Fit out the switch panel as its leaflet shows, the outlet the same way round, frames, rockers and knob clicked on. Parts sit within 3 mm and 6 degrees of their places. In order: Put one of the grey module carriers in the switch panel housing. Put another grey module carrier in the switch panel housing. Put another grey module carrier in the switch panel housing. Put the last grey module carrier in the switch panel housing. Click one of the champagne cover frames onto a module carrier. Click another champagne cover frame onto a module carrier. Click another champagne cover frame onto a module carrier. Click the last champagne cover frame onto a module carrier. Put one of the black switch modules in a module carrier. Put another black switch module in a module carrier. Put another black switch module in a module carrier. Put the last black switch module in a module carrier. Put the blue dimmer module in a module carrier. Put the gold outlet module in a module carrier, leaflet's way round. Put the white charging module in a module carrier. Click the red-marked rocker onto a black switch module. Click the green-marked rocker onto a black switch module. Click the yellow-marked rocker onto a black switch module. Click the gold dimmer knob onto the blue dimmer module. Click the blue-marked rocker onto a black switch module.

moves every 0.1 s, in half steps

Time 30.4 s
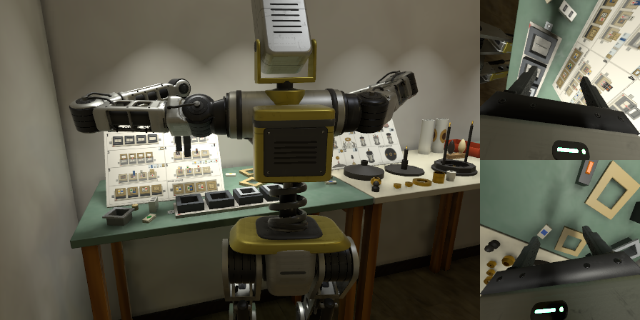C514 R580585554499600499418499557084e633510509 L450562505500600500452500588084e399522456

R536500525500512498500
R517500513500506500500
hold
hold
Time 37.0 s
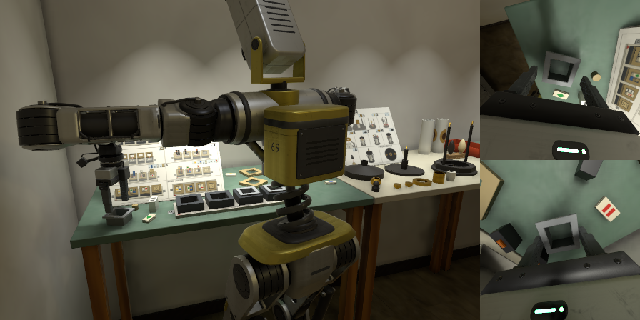C514 R558600606499600500402499519069e595522548 L404594468500600500513500599084e405522398

hold
R500498500
R500486500
R500470500
R494444494500496500500
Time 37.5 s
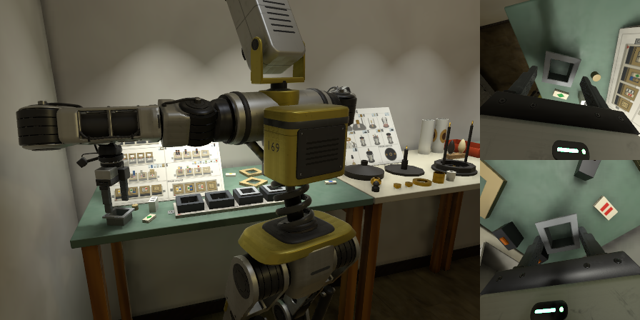C514 R558597606499600500402499519069e596521547 L404594468500600500513500599084e405522398

R485428481500490500500
R469436456500476500500
R451458430500464500500
R438480413498454500500e515480491
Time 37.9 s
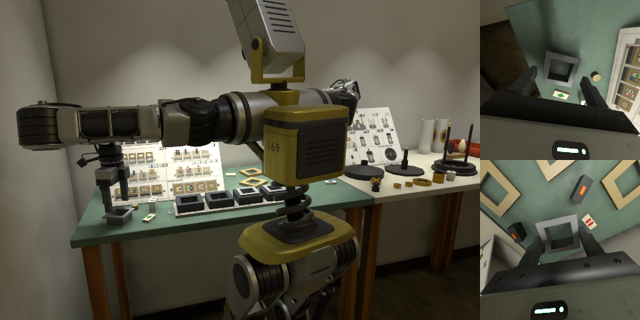C514 R552584596499600501400499502069e601515545 L404594468500600500513500599084e405522398

R431494403498448500500e502480496
R429500399500446500500
R429500399500446500500
R427500400498446500500
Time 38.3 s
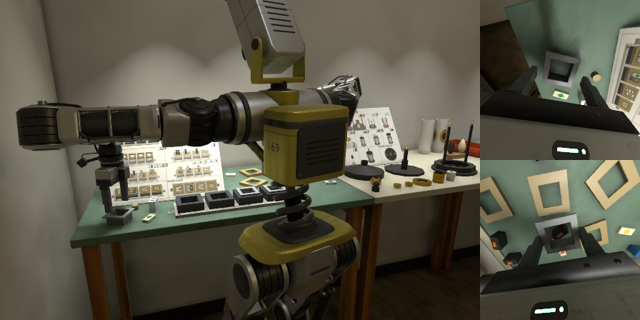C514 R536583574500600501408500462069e601512545 L404594468500600500513500599084e405522398

R425500398498446500500
R427500398498446500500
R429500399498446500500e445484514
R427500398500446502500
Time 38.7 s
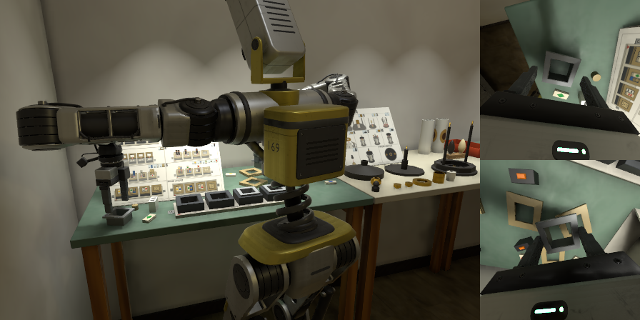C514 R521583552500600500431500427069e590510548 L404594468500600500513500599084e405522398

R427500398500448502500
R429500401498446500500
R429500401498446500500
R429500399500446502500e400494497
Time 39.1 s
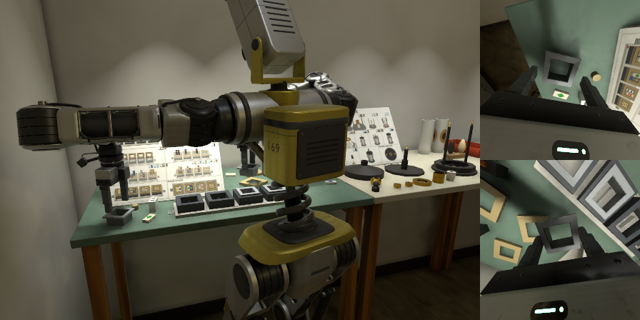C514 R505583529500600500466500406069e571508550 L404594468500600500513500599084e405522398

R429498401500446502500e393490486
R427498400500448500500
R429500403500448500500
R436504409500452502500
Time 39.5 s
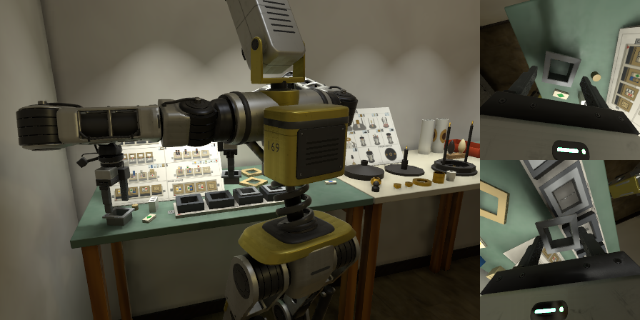C514 R489583507500600500507500400069e547508545 L404594468500600500513500599084e405522398

R447510426498460502500
R465516453498476500500
R483520479500488500500
R496514494
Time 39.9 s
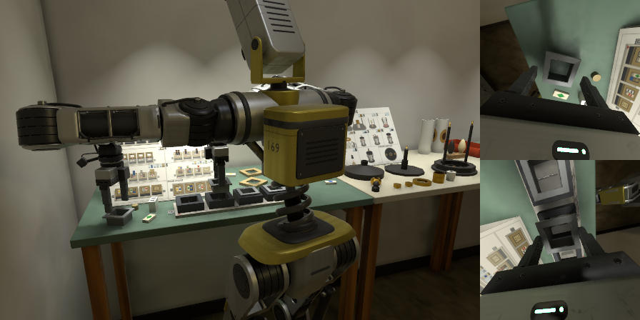C514 R481586496500600500527500404069e534511540 L404594468500600500513500599084e405522398

hold
R500500500
hold
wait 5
R500502500
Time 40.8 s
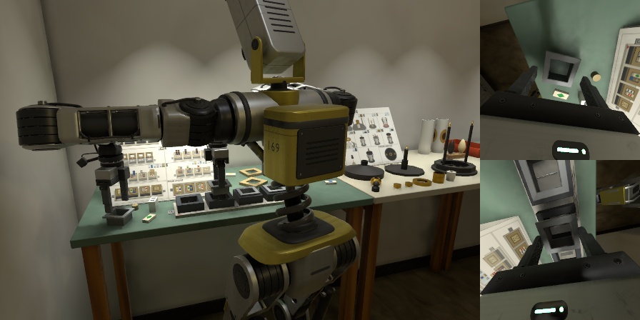C514 R481587495500600500528500404069e534511540 L404594468500600500513500599084e405522398

R498506502
R498510502
R498512502498500500500
R498512500
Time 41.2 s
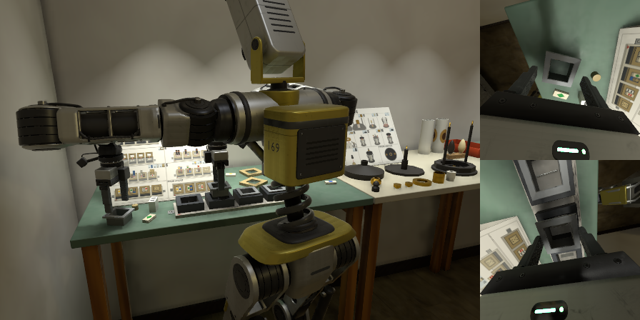C514 R481589496500600499528499404069e534513540 L404594468500600500513500599084e405522398

R498510500
R500510500
R500510502
R500512500
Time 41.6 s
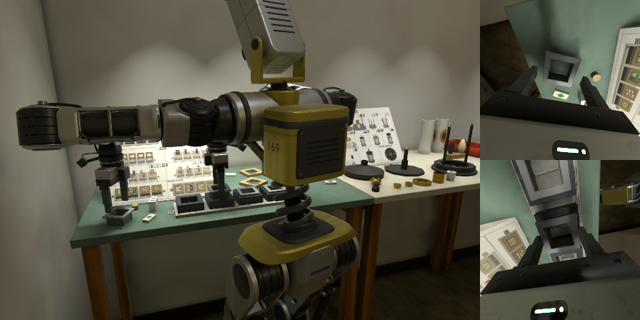C514 R480591496500600499528499404069e534514540 L404594468500600500513500599084e405522398

R500512500
R500510500
R500510500
R500512500
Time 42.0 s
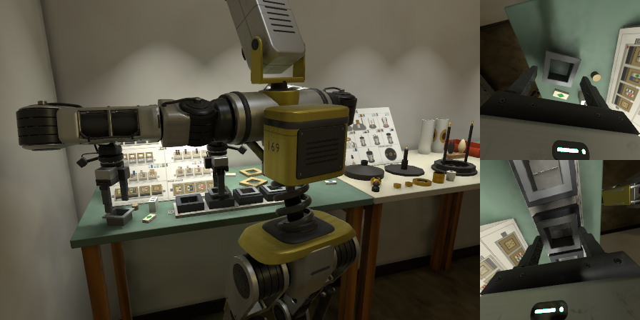C514 R480594496500600499528499404069e533515540 L404594468500600500513500599084e405522398

R500512500
R500510500
R500510500
R500510500
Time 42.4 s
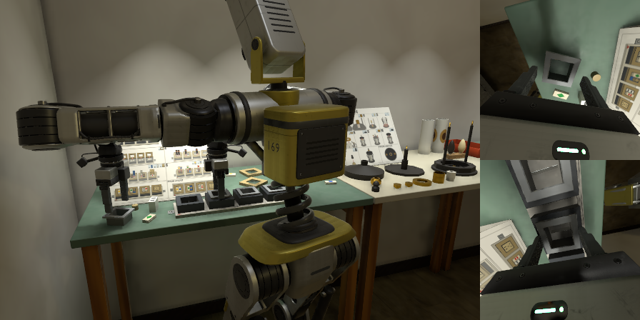C514 R480596496500600499528499404069e533517540 L404594468500600500513500599084e405522398

R500506500
hold
hold
L502512500
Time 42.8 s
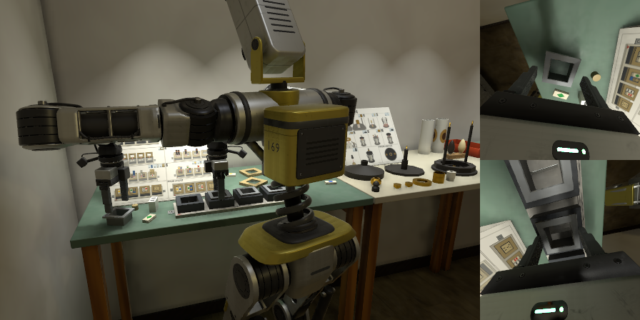C514 R480597496500600499528499404069e533517539 L404594468500600500513500599084e405522398

L502526500500502502500
L502530500
L500526500
L500516500
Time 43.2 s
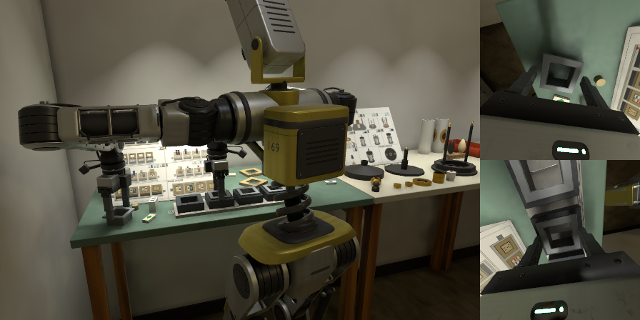C514 R480597496500600499528499404069e533517539 L405599468499600500514500599084e404522400

R500500500500500500510 L500506500500500500474
R500500500500500500508
hold
hold
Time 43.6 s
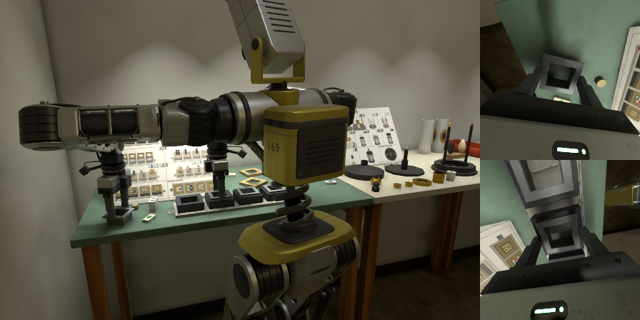C514 R480597496500600499528499404077e533517539 L405600468499600500514500599069e404522400

R500498500 L500496500
R500490500 L500486500
R504480502 L502470500
R519480513500508500500e521478510 L514450505500496500500
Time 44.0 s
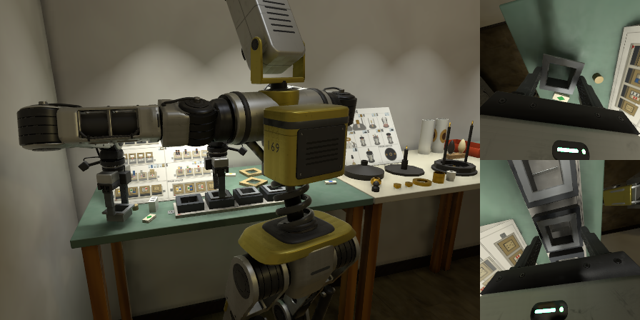C514 R481594496500600499527499404077e533516540 L405596468499600500514500599069e405522399

R538486527500516500500 L529438512500492500500
R565492547500526500500 L561452522500486500500
R586496562500534500500 L590472535500480500500
R595500569500540500500 L607488542500476498500
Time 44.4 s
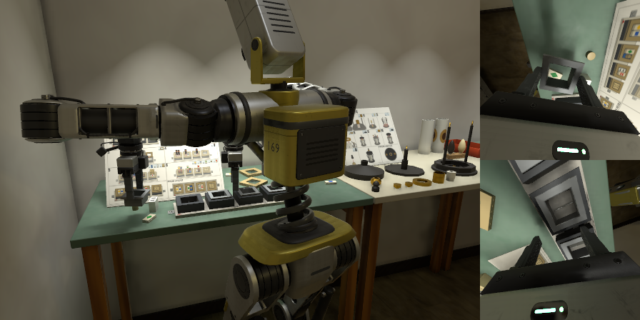C514 R496592508499600499505499400077e548512546 L420586474499600500501500600069e403519403

R599502571500540500500 L613498544500474498500
R601500571500540498500e627488513 L615502542500474498500
R603500574500542498523 L613500542500474498500
R601500573500542498500 L603502540500476498500
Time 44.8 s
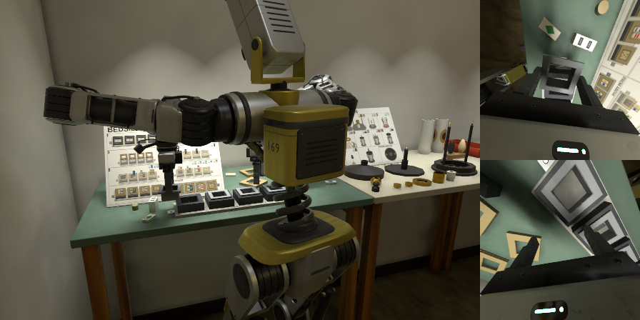C514 R519593524499600499474499404099e577511550 L445586484499600500482500598069e401514426

R601500573500540498500 L588502532500480500500
R601500573500540498500 L559504522502486500500
R601500571502542500500e620512450 L533506512502492498500
R601502571502542500500e610520442 L514504505
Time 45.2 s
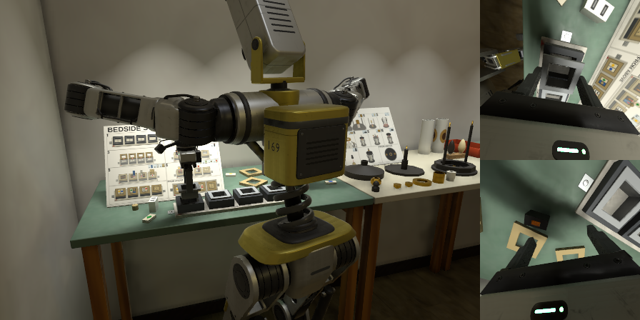C514 R541593540498600500445499417100e607513542 L456587488500600500473500596069e404512443

R601500573500540498500e597534439
R603500574500540498500
R603500574500542498500
R601500575500542498500
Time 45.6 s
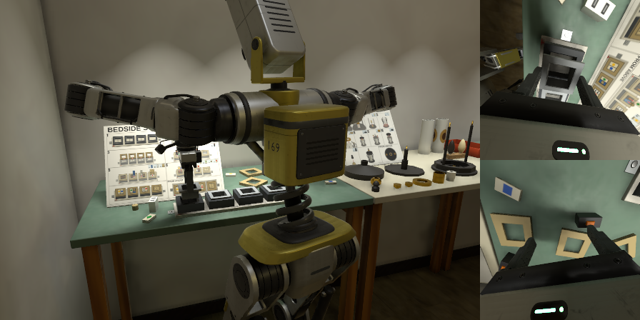C514 R561593554499600499424499435100e626520528 L457588488500600500473500596069e404512443

R599502573500540498500
R591504567502536498500
R578508556502532498500
R549514538500520498500
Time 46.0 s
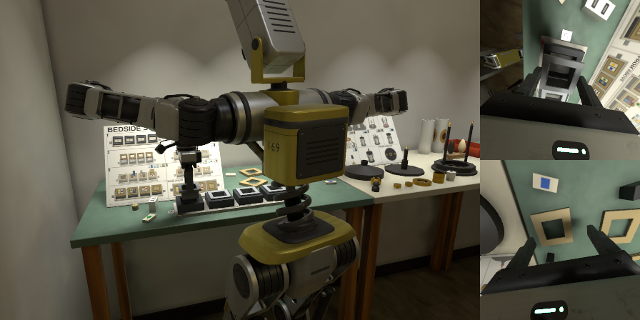C514 R582594569499600500408499460100e633523520 L456588488500600500473500596069e404512443

R523518520500510498500
R507512509
hold
hold
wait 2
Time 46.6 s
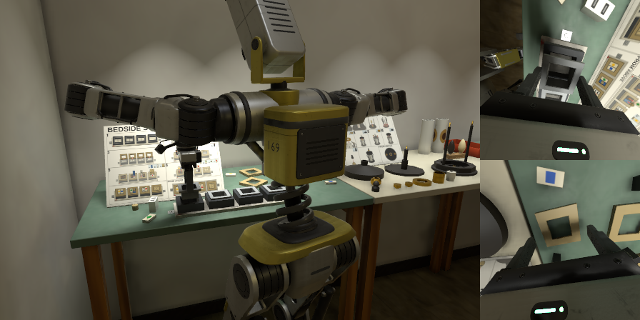C514 R584596571500600500407500462100e632524521 L456588488500600500473500596069e404512443

hold
R500500500 L500504502
L498510502498498500500
L496512500
L498510500
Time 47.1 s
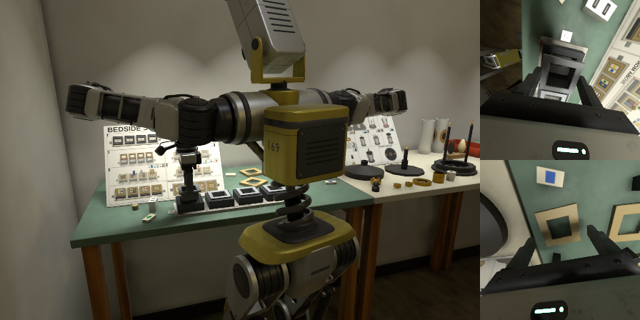C514 R584596571500600500407500462100e632524521 L456589488500600499472501596069e404513443

L500510500
L500512500
L500512500
L500510500
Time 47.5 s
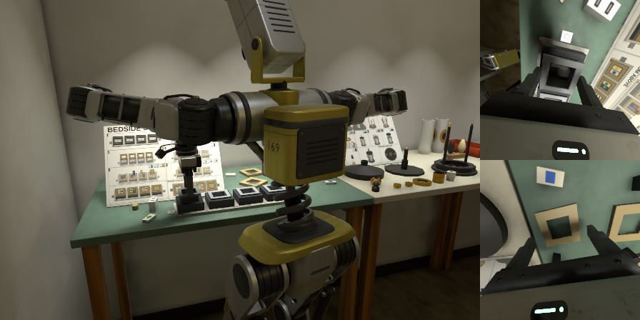C514 R584596571500600500407500462100e632524521 L456592488500600499472500596069e404514444

L500510500
L500512500
L500512500
L500510500
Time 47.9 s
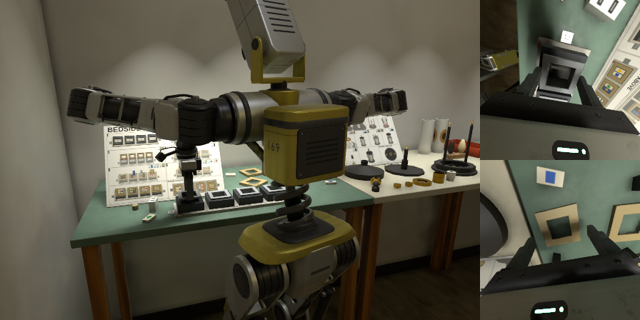C514 R584596571500600500407500462100e632524521 L456594488500600499472500596069e404516445

L500510500
L500512500
L500512500
hold
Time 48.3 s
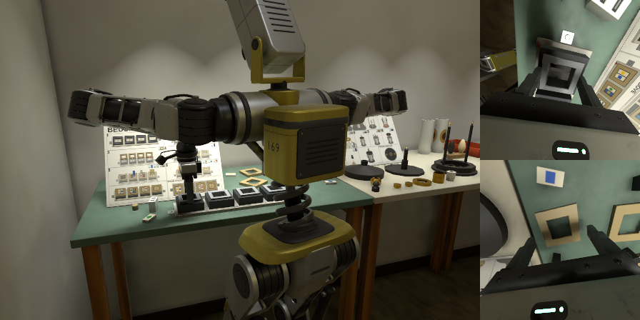C514 R584596571500600500407500462100e632524521 L456597488500600500472500596069e404517445

hold
hold
R500512500
R500526498
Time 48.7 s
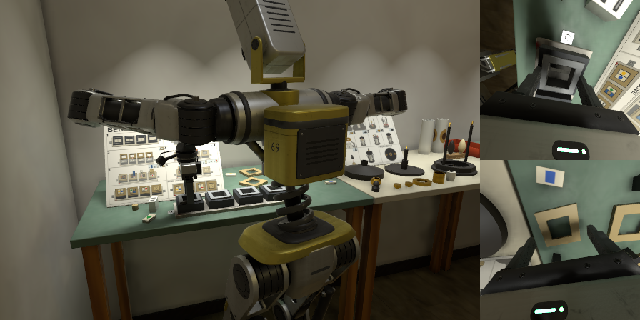C514 R584597571500600500407500462100e632524521 L456597488500600500472500596069e404517445

R502534498
R500538498500502502500
R500534498
R500526500
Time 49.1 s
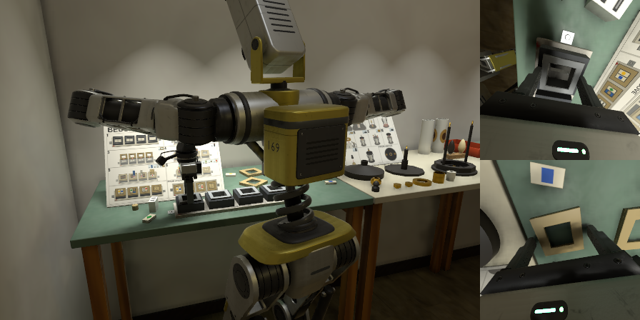C514 R584605571499600500407499463100e631524522 L456597488500600500472500596069e404517445

hold
R500504500500500500474 L500500500500500500510
L500500500500500500508
hold
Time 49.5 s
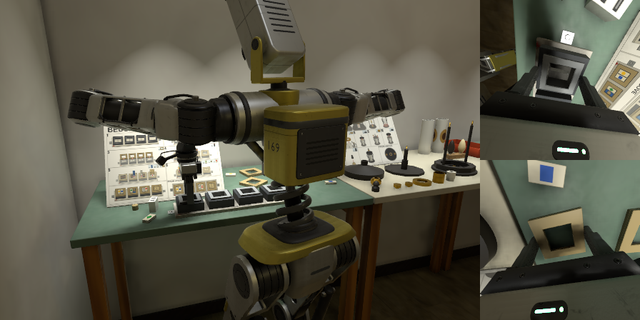C514 R584607571499600500407499463085e631524523 L456597488500600500472500596079e404517445

hold
R500498500
R500486500 L500488500
R498468500 L498474500e502480496
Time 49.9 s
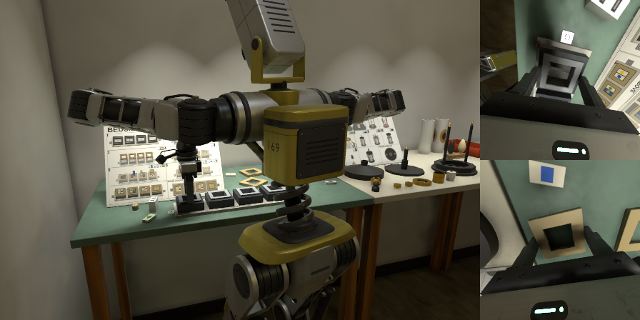C514 R584605571499600500407499463085e631524523 L456595488500600500472500596077e404517445

R493446491500506500500 L486456497500506500500
R483434481500516498500 L471446492500516500523
R461442457500534498500 L441456484500530500500
R439464433500552500500 L416474476500542500500
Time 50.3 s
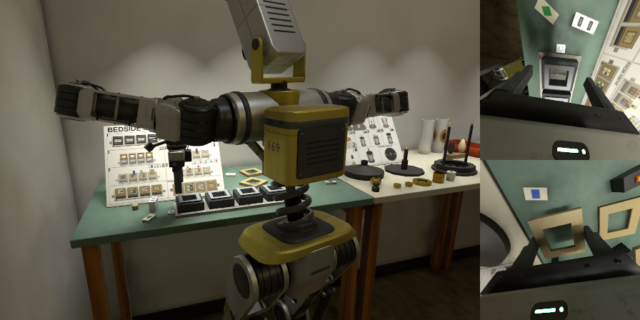C514 R578592564500600501402500482085e633524520 L446585486500600500489500599100e402512435

R426484418500564500500 L408490473500546500500
R420496412498570500500 L415496478500544500500
R416500410498572502500 L439500484498532502500
R416500410498572502500e461484545 L465500489498518502500
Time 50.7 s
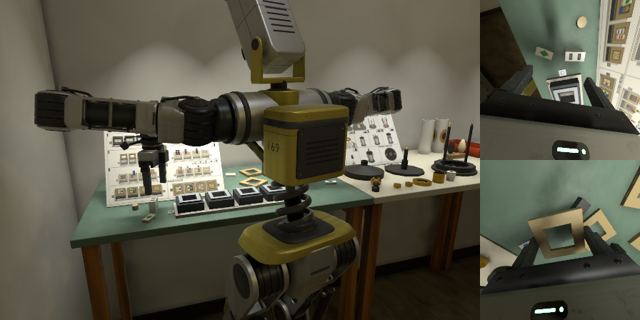C514 R562591547500600501404500527085e630523524 L431585481500600500515500599100e401516418

R418502412498572502500e444480558 L484500497500508500500
R420500412500572502500e427478565
R420500412500570502500
R420500414498570502500
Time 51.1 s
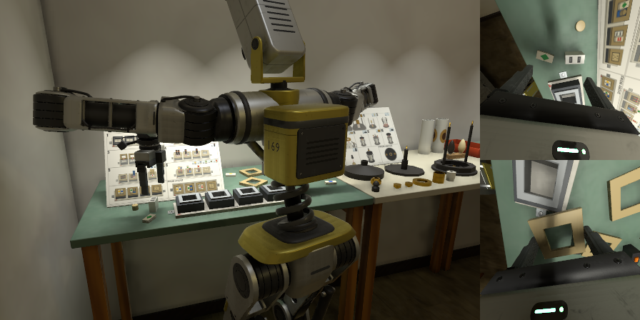C514 R545591527500600501432499573085e614518538 L429584481500600500519500598100e401516416

R426502418498564500500
R433502427498558500500
R450504448498542502500
R470506470500524502500
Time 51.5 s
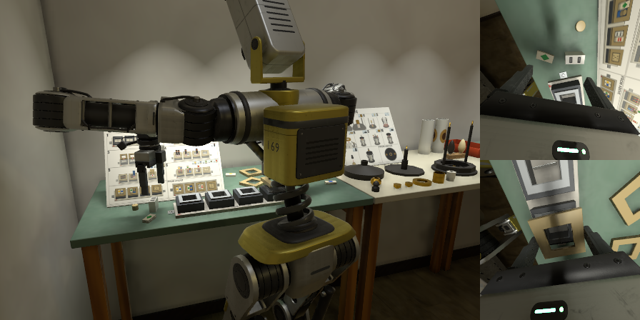C514 R530592511500600500469500595085e590519549 L429585481500600499519501598100e401516416

R487506487500512502500e477498506
R496502496
hold
hold
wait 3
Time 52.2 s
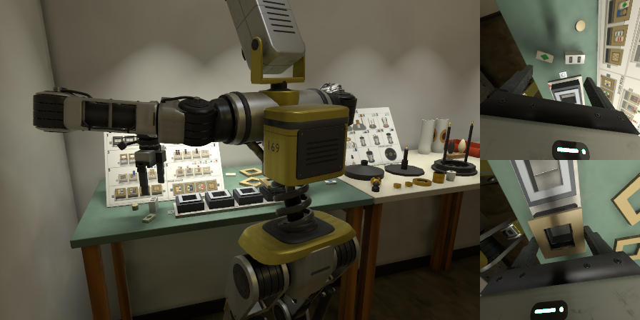C514 R529592510499600500472500596085e587519550 L430585481500600500519500598100e401516416

R500504500
R500508500
R500512500500502498500
R502512502
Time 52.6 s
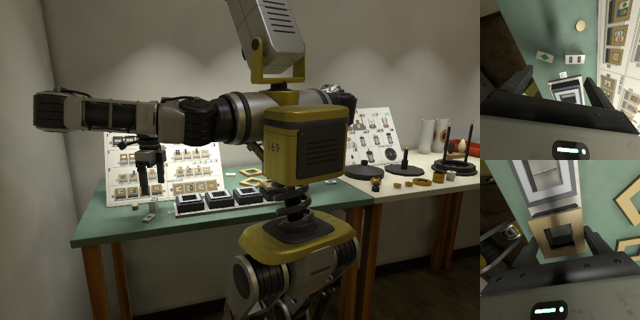C514 R529594510500600500473500596085e586520550 L430585481500600500519500598100e401516416

R502510502
R500510500
R500512500
R500512500
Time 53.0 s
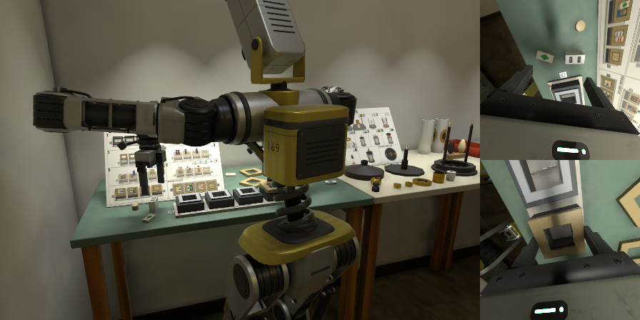C514 R529596510500600500473500596085e586521550 L429585481500600500519500598100e401516416

R500510502502500500500
R500512502 L500500500
R500518502
R502522502
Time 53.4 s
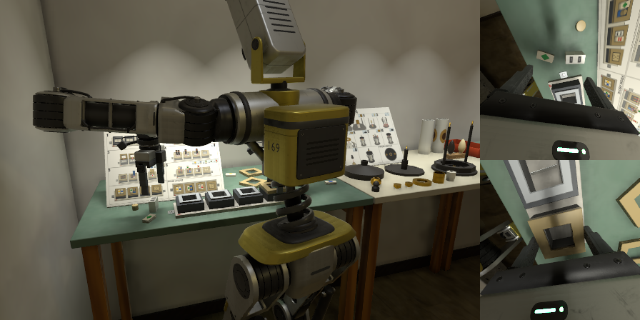C514 R529597510500600501473499596085e586522550 L430584481500600500519500598100e401516416

R502526502
R500500502
hold
hold
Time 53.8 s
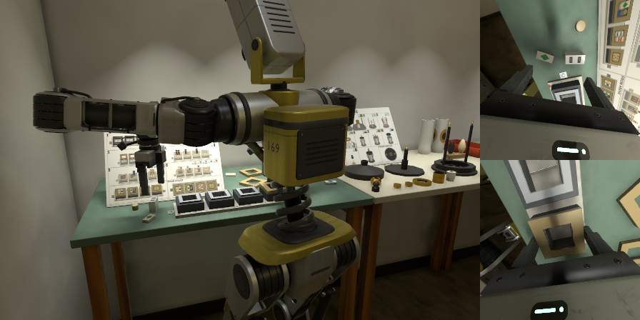C514 R529597510500600501473499596085e586522550 L429585481500600500519500598100e401516416

hold
hold
hold
R500500502500500500510
R500500502500500498508
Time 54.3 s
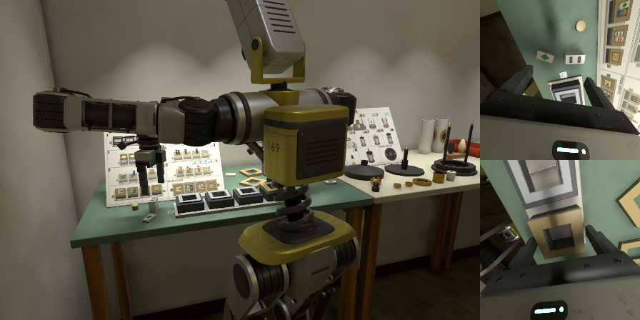C514 R529597510500600501473499596093e586522550 L429584481500600500519500598100e401516416

hold
R500500500
R500498500
R502486500
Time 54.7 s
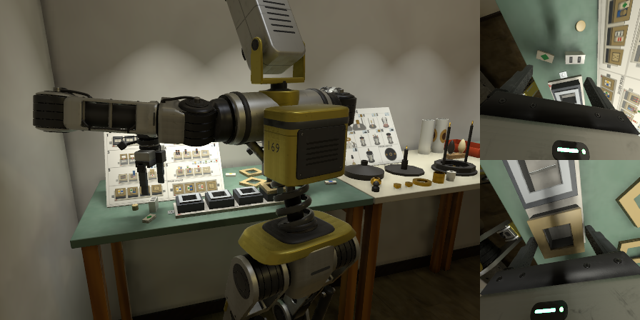C514 R529596510501600501473499596093e585522550 L429585481500600500519500598100e401516416

R502474504500496500500
R506468523498480500500
R513470545498462500500
R521482568500444502500
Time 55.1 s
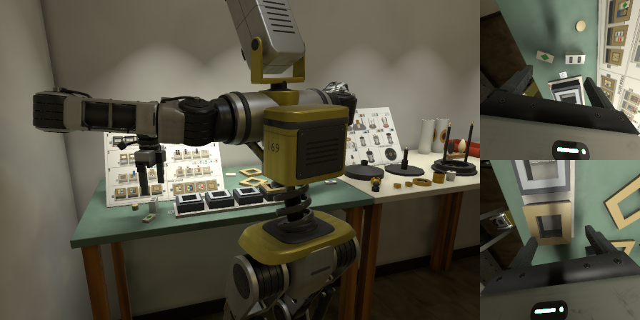C514 R531590515500600500459500591093e592518548 L429585481500600500519500598100e401516416

R526492582500430500507
R528498586500424500500e556492474
R528500588500424500500
R528502588500424500500
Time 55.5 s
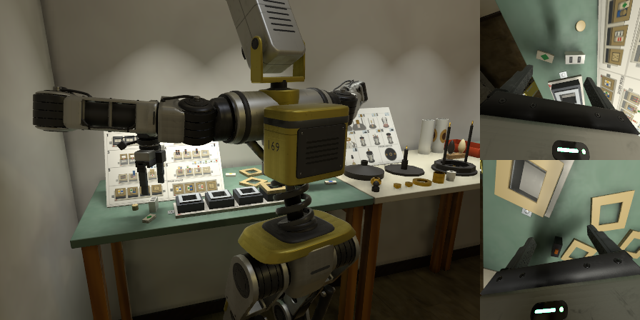C514 R537589536500600500413500550100e606516543 L429585481500600500519500598100e401516416

R528502588500424498500
R528500588500422498500
R528504588500424500500
R524514578500432500500
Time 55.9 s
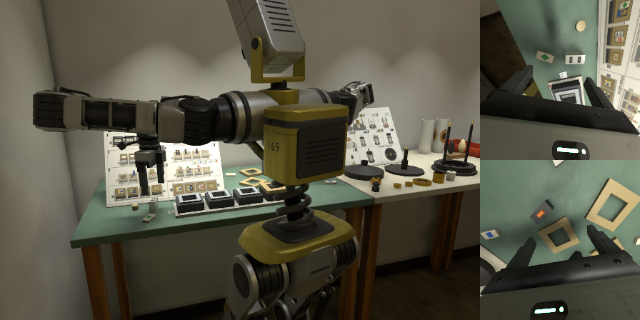C514 R543590556500600499400500496100e611518540 L429585481500600500519500598100e401516416

R519522564502444500500
R511528537502466500500
R505528514500486500500
R500518504
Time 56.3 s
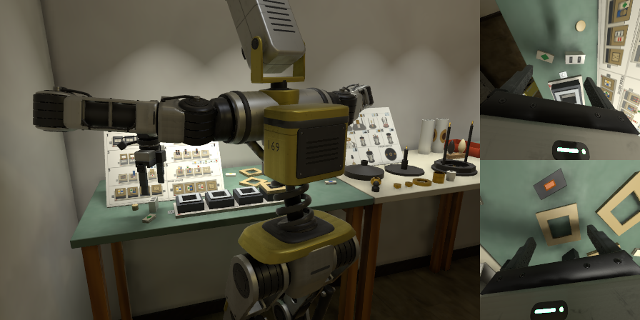C514 R546596563500600499403500474100e611520540 L429585481500600500519500598100e401516416

hold
hold
hold
hold
R502514498502500500500
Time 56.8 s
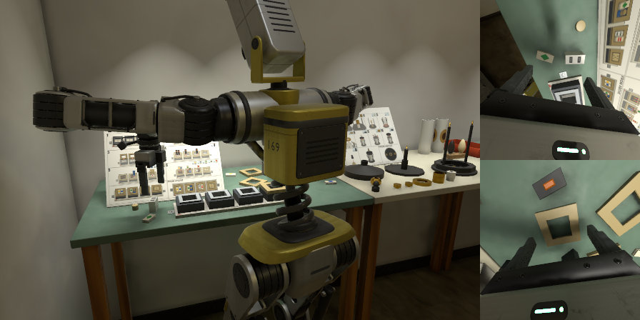C514 R545596563500600500403500474100e611520541 L429585481500600500519500598100e401516416

R502526498e496502502
R500536498
R500538500
R502534498
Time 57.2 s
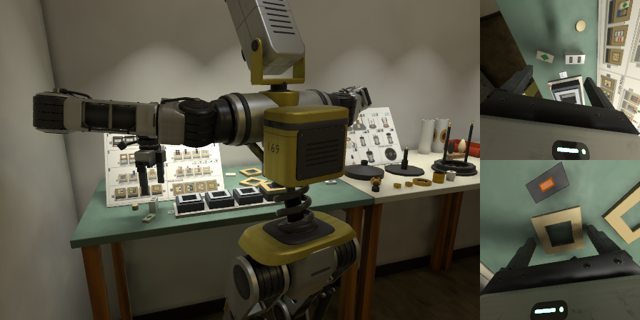C514 R546604562500600500403500474100e609522541 L429585481500600500519500598100e401517416

R500526500
R500514500
R500504500500498500474
hold
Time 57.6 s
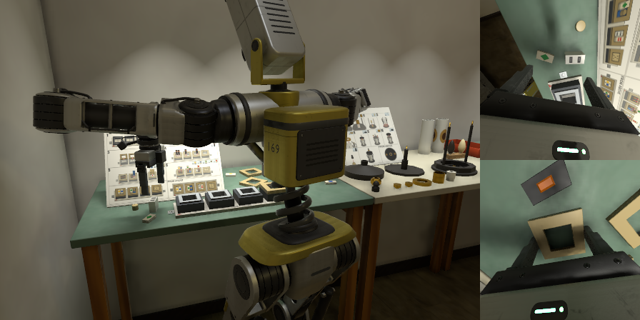C514 R546607563500600500404500473085e609523542 L429585481500600500519500598100e401516416

hold
hold
R498498500
R498486500
R500470498502502500500
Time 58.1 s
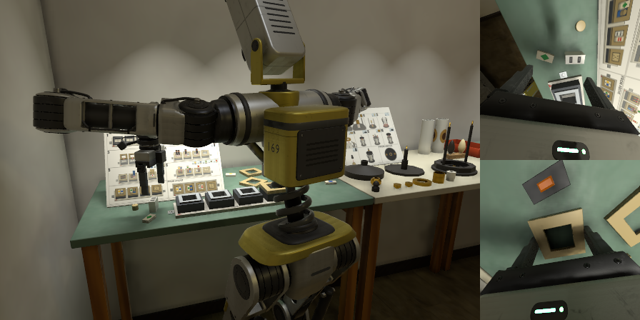C514 R546605562500600500404500473085e609523542 L429585481500600500519500598100e401517416

R498446496500504500500
R493428487500510500500
R476432466500526500500
R460448443500542500500e481476509
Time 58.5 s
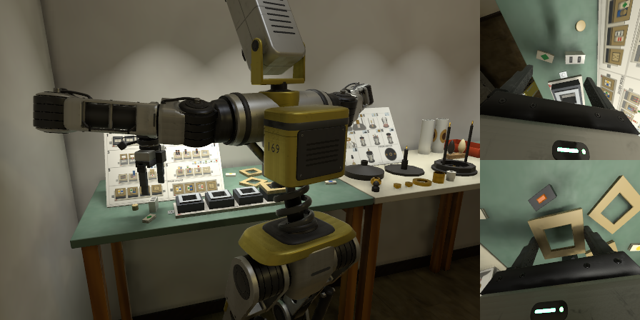C514 R542591557500600501401500488085e611519540 L430584481500600500519500598100e401516416

R445472422498556500500e463480519
R438492409498566500500e446488526
R435500405500572500500e436490529
R435500405500572502500
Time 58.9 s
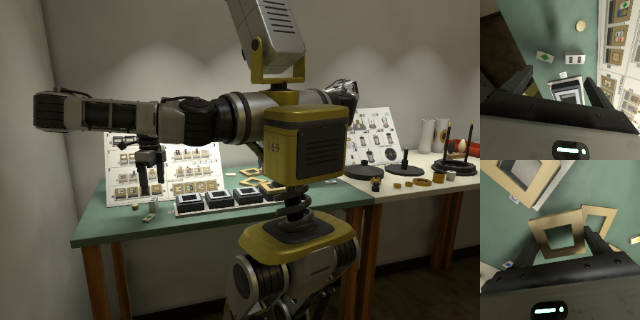C514 R528588537501600501407500537085e599515546 L429585481500600499519501598100e401516416

R435500405500572502500
R435500405498574500500
R433500405498574500500
R435502405500572502500
